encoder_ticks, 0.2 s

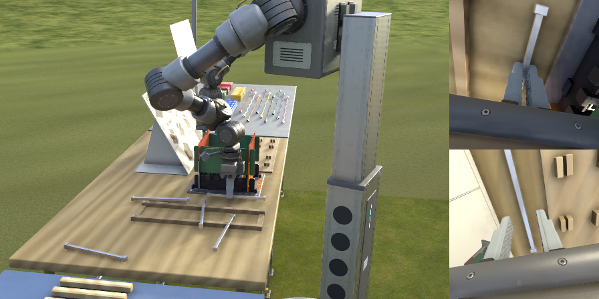R joints 73 13 -124 69 -49 -3 39, 525 -174 52, -1 0 -100, -93 -36 0, 34. L joints 56 18 -123 109 -57 -45 18, 252 154 22, 0 0 -100, 36 -93 0, 7. Torso joints 919. Base. Camera -553 1608 708, 47 -83 -31, -87 -50 1
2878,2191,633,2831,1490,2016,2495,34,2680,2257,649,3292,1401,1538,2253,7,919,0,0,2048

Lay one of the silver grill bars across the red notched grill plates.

2878,2191,633,2831,1490,2016,2495,34,2724,2248,665,3370,1310,1549,2366,0,919,0,0,2048
